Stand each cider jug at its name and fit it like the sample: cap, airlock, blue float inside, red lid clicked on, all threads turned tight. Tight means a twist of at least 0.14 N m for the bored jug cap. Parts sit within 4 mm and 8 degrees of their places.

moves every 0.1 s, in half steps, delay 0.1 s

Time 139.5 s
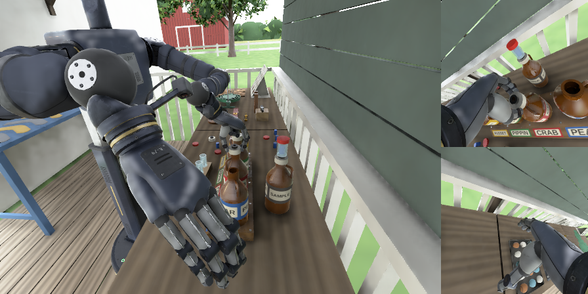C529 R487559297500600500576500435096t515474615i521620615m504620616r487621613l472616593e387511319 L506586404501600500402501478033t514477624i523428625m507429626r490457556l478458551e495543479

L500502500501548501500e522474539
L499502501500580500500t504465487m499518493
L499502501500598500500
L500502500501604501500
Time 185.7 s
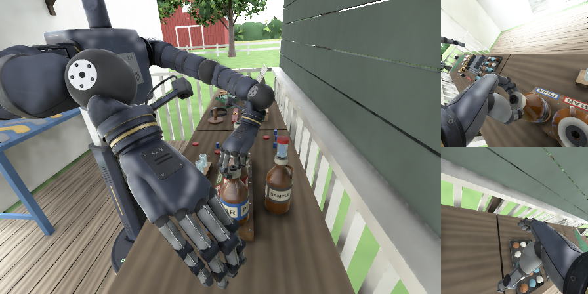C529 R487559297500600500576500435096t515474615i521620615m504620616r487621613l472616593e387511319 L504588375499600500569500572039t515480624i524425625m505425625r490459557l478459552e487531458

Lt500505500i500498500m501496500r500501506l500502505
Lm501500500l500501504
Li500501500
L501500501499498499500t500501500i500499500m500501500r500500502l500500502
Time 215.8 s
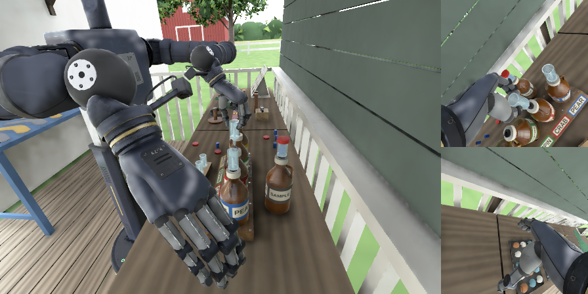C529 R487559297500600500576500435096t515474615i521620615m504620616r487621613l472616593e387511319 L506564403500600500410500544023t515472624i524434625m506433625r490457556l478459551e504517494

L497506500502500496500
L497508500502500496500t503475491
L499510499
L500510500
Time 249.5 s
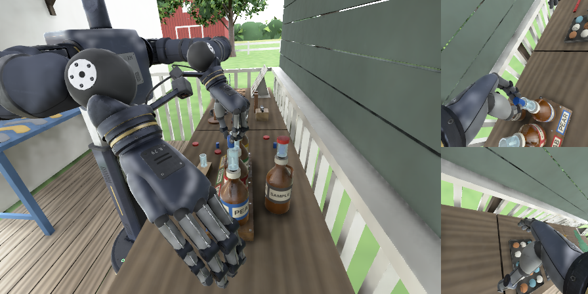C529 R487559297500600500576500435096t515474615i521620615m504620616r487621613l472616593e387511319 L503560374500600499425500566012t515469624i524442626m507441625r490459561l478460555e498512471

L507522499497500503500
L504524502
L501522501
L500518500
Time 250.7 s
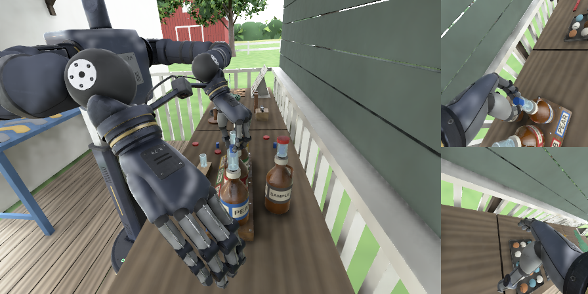C529 R487559297500600500576500435096t515474615i521620615m504620616r487621613l472616593e387511319 L504567374498600498425500566016t515471625i524440626m507439626r490459562l478460555e498517472

Lt500499500r500500502l500501502
Ll501501503
Li499500500r500500502
Lr500500502
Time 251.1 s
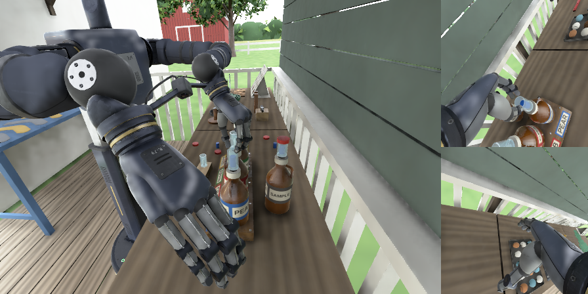C529 R487559297500600500576500435096t515474615i521620615m504620616r487621613l472616593e387511319 L504567374498600498425500566021t515472625i524435626m507435626r490460564l479461558e498517472

Lr500500502l500500501
Ll500500501
L499496501
L497476508500504500500
L492456521500510500500t500503500i500496500m500496500e512474527
L479462552500528500500t500510500i500489500m500489500e523476560
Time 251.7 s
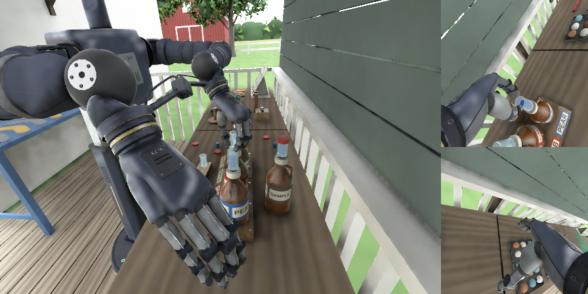C529 R487559297500600500576500435096t515474615i521620615m504620616r487621613l472616593e387511319 L504565374498600498426500567021t515471625i523435626m507435626r490460566l479461559e498516473

L467482582500546500500e530494597
L463510599500554500500e527510612
L460532602500556500500
L459548597500554500500
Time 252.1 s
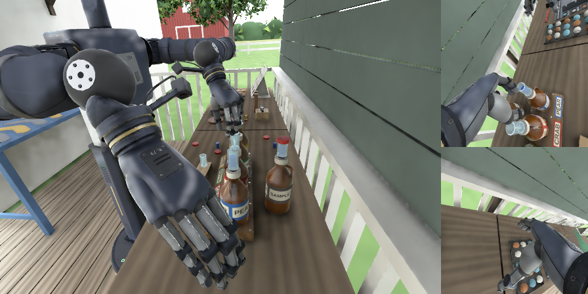C529 R487559297500600500576500435096t515474615i521620615m504620616r487621613l472616593e387512319 L498561390498600498449501586040t515481625i523425626m507425626r490460566l479461559e504514491

L459554595501554499500
L461560593503554500500
L462562592501552501500
L464564590500550500500e482518581
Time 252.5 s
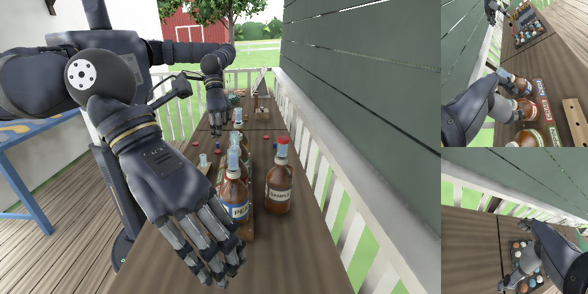C529 R487559297500600500576500435096t515474615i521620615m504620616r487621613l472616593e387512319 L489573411499600499488500599041t515481625i523424626m507424626r490460566l479461559e504520514

L464568588500548500500
L464570585500546500500
L465572583501546499500
L468572581501546499500
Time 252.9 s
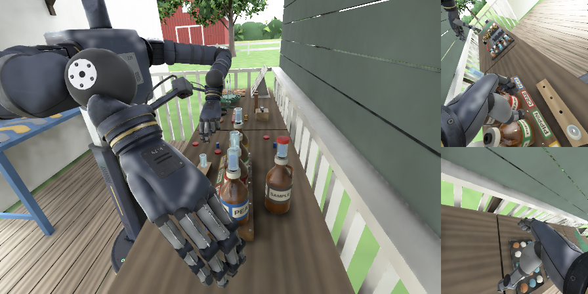C529 R487559297500600500576500435096t515474615i521620615m504620616r487621613l472616593e387511319 L481587431499600499524501597041t515481625i523424626m507424626r490460566l479461559e499525531

L468576578500546500500
L470578574500542500500
L473576565500538500500
L481564547500528500500
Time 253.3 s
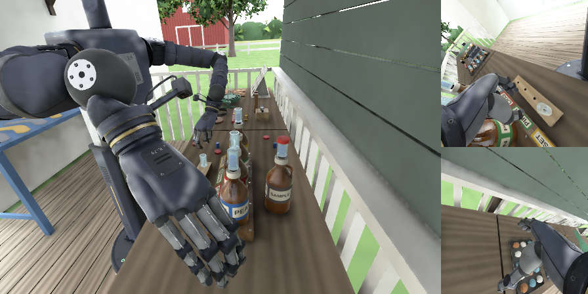C529 R487559297500600500576500435096t515474615i521620615m504620616r487621613l472616593e387511319 L474604448499600500555501584041t515481625i523424626m507424626r490460566l479461559e494531541

L490548528501516499500e496512501
L497526511
L499508501
hold
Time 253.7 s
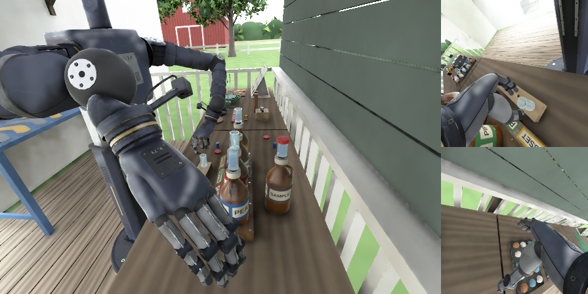C529 R487559297500600500576500435096t515474615i521620615m504620616r487621613l472616593e387511319 L471615455500600500566500575042t515481625i523424626m507424626r490460566l479461559e492534543

L500500500
hold
hold
L500512500
L500524500499502499500
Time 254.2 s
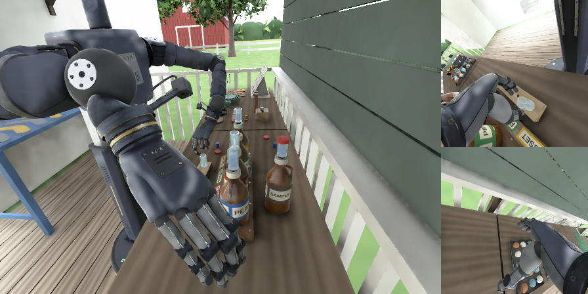C529 R487559297500600500576500435096t515474615i521620615m504620616r487621613l472616593e387511319 L471615455500600500566500575042t515481625i523424626m507424626r490460566l479461559e492535543

L500532500
L500536500500500500500
L499532501
L500522500
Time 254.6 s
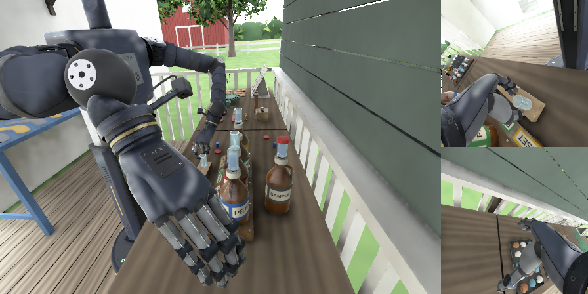C529 R487559297500600500576500435096t515474615i521620615m504620616r487621613l472616593e387511319 L471622455500600500567500575042t515481625i523424626m507424626r490460566l479461559e492538541

hold
L500502500
Lt500494500i500505500m499505500
L500500500t500487500i500513500m499513500
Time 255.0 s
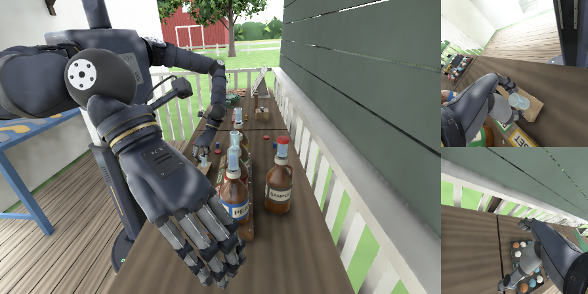C529 R487559297500600500576500435096t515474615i521620615m504620616r487621613l472616593e387511319 L471625455500600500567500575042t515481625i523424626m507424626r490460566l479461559e491540541

Lt500491500i500510500m500510500
Lt501492498i500504499m500504498
Lt502482494i499506497m500506496r500500497l500500498
Lt503473490i498511496m499510495l501500497
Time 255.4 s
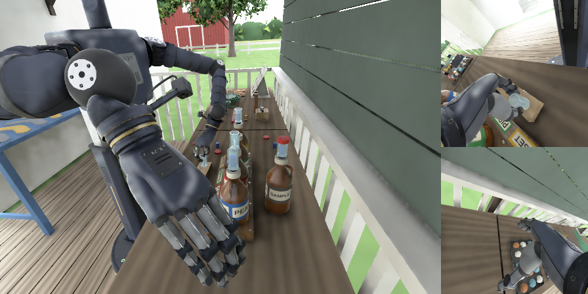C529 R487559297500600500576500435096t515474615i521620615m504620616r487621613l472616593e387511319 L471625455500600500567500575026t515474625i524433626m506433626r490460566l479461559e491540541

Li498513496m499511496r500500497
Li498514496m500512496r500500497l501499497
hold
Lt501477492r500500497l500500498
